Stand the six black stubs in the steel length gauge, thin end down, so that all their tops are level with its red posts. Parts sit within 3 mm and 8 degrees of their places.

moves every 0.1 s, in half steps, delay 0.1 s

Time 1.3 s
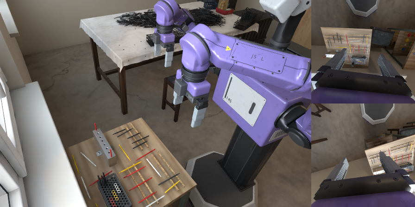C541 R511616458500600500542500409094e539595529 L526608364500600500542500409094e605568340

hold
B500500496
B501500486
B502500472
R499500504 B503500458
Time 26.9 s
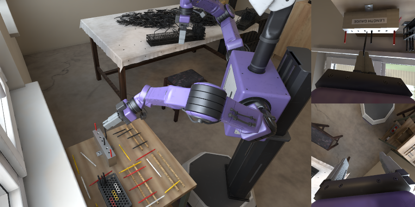C541 R538616516500600500484500401094e601595559 L452661396420551470532495405004e534587353

hold
hold
hold
L500506502
L500514502500500502500
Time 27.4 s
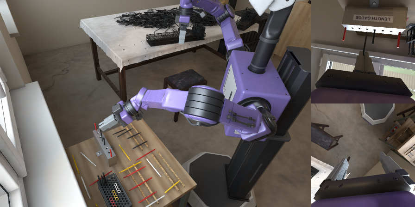C541 R538616516500600500484500401094e601595559 L449661395419550470534500406004e533589352

L500524502
L500532502
L500534500
L500532500
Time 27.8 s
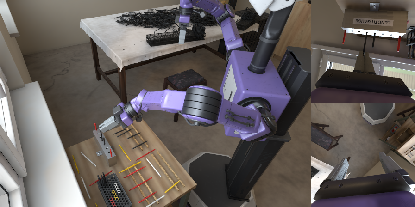C541 R538616516500600500484500401094e601595559 L449664395418550470534500406004e532590354

L500522500
L500516500
hold
hold
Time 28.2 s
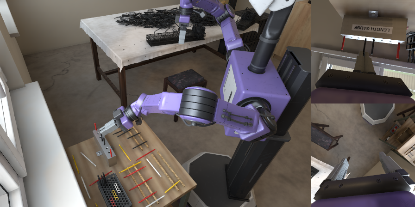C541 R538616515500600500484500401094e601595559 L449669395418550470534500406004e531592355

hold
L502500500
L502504500
L502508500
L500510500
L500512500
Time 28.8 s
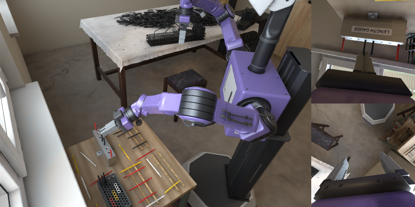C541 R538616516500600500484500401094e601595559 L449670395418550470534500406004e530592355

L500512500
L500512500
L500512500
L500516498e494512497
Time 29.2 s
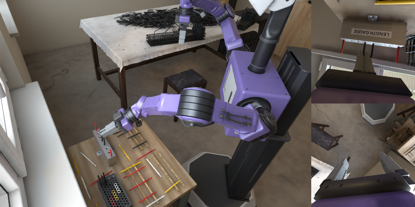C541 R538616516500600500484500401094e601595559 L449672395418549470534500406004e530593356

L500500500e500500498
Le502498498
hold
hold
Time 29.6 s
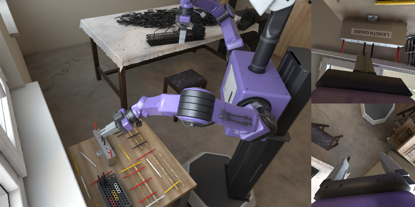C541 R538616516500600500484500401094e601595559 L449672395418549470534500406004e529593356

hold
hold
L500492498502500500500
L500480498
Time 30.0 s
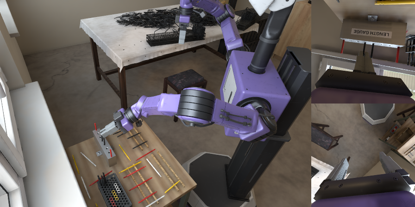C541 R538616515500600500484500401094e601595559 L449672395418549470534500406004e530593356

L500464498
L500454498
L500452498
L498456500
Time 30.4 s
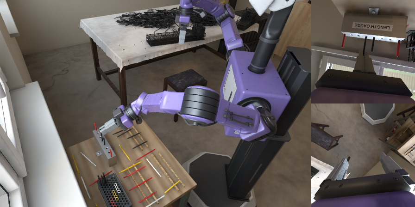C541 R538616516500600500484500401094e601595559 L449666395418550471534501406004e532591354

L492462511
L487468520
L482488528
L482508526
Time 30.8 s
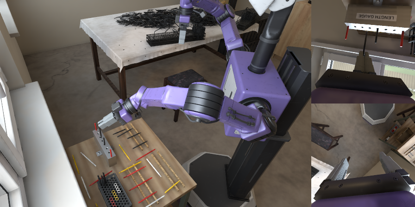C541 R538616515500600500484500401094e601595559 L448660397418550471534501406004e533588355

L487524518
L495530509
L500538502e485520506
L500540500e485522504
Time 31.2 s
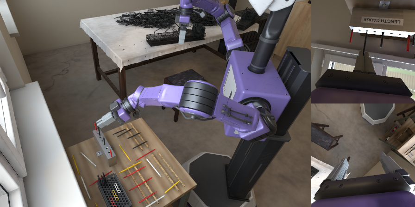C541 R538616516500600500484500401094e601595559 L446663400418550470535501406004e531589359

L500538500
L500528500
L502516500
hold
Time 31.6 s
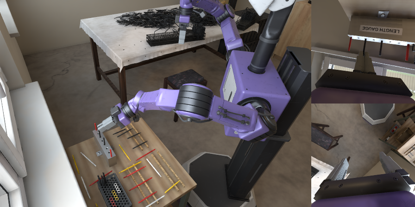C541 R538616516500600500484500401094e601595559 L446669400418550471534501406004e529593360

hold
L500500500
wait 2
L498504500
L498508500
L498512500
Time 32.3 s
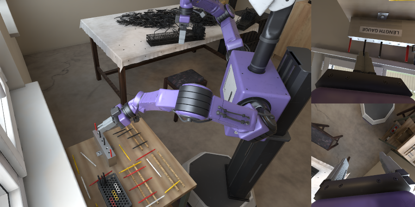C541 R538616516500600500484500401094e601595559 L446670400418550471534501406004e529593360

L500512500
L500512500
L500512500
L500512500498500498500
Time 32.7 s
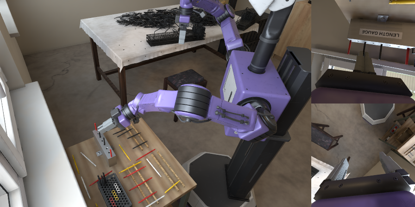C541 R538616516500600500484500401094e601595559 L446672400418549471534501406004e528594361

L500512500
L500512500
L500512500
hold
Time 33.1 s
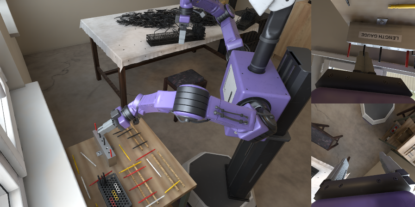C541 R538616516500600500484500401094e601595559 L446674400419550470534500406004e527595362

hold
L502502500
hold
hold
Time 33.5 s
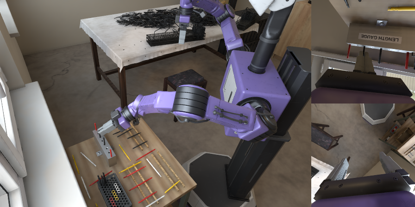C541 R538616516500600500484500401094e601595559 L446675400418550470534500406004e527595362

L500502500502500500510
L500502500502500500509
hold
hold
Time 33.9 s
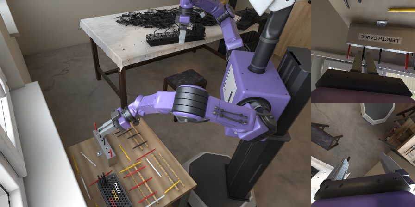C541 R538616515500600500484500401094e601595559 L446675400418550470534501406013e527595362

hold
hold
L510494503501500496500
L521488507501496492500
L533488513505490476500
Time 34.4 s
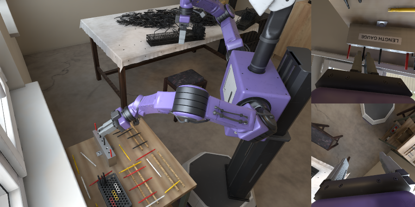C541 R538616516500600500484500401094e601595559 L446675400419550471534501406013e527595362

L538492517511484463500e507488495
L543504522518480444500e503498494
L547514529521478432509e495512495
L546524535527480421500e486528500
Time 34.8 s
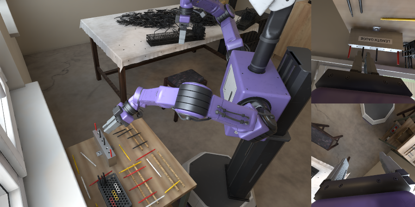C541 R538616516500600500484500401094e601595559 L451674402429562468540499408013e528593361

L545532541534482414500e475548503
L541538542545484411500e470566500
L535540541554486413500e468580498
L527540536557486423500e472584496
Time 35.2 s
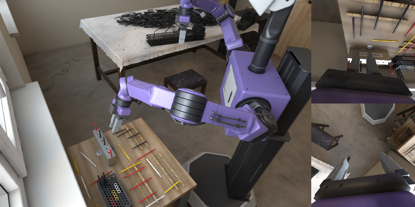C541 R538616516500600500484500401094e601595559 L460679409475594477550492414022e525600361

L520536529555488435500
L515534522541490455500
L508528513526492473500
L505520509512496487500
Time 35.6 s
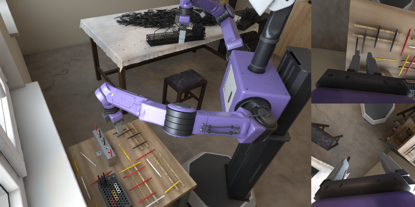C541 R538616515500600500484500401094e601595559 L463684414513599505553497415022e521613361

hold
hold
hold
hold
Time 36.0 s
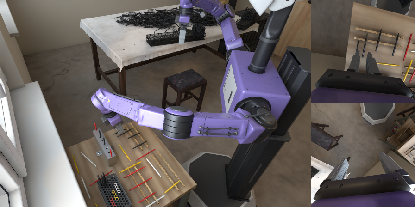C541 R538616516500600500484500401094e601595559 L464687416521597513555499417022e520616362

L501514496500498500491
L503530496
L503542494
L501542496
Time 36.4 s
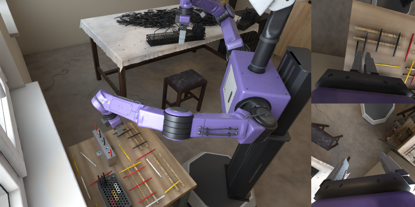C541 R538616516500600500484500401094e601595559 L465690415521597514556499417013e520617362

L500534498
L500524500
hold
L500504500502500502500
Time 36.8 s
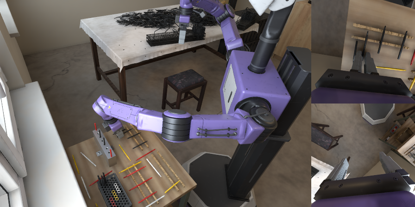C541 R538616516500600500484500401094e601595559 L465696415521597514556499417013e520619362

hold
hold
hold
L500502500500500500487
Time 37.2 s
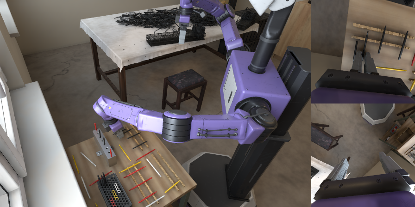C541 R538616515500600500484500401094e601595559 L465696415520597514556501417013e520619361

hold
hold
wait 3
L501490496
L499476492501500504500
